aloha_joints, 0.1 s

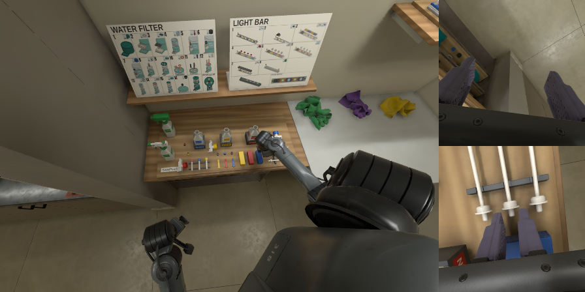R joints -19 14 24 87 -17 -83 -50, 222 -525 910, -24 -24 -94, -71 70 0, 21. L joints -10 7 -31 120 3 -107 29, 310 90 1077, 0 0 -100, 0 100 0, 94. Torso joints 704. Base. Head -50 65. Camera 199 -47 1815, 28 -33 -90, -77 -64 0
[-0.180, 0.123, -0.533, 2.089, 0.045, -1.872, 0.503, 1.00, -0.331, 0.249, 0.421, 1.525, -0.292, -1.451, -0.874, 0.22, 0.704, 0.000, 0.000, 0.000, -0.872, 1.126]

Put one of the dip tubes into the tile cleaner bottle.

[-0.181, 0.124, -0.533, 2.090, 0.045, -1.872, 0.503, 1.00, -0.321, 0.266, 0.388, 1.467, -0.276, -1.404, -0.861, 0.22, 0.704, 0.000, 0.000, 0.000, -0.872, 1.126]
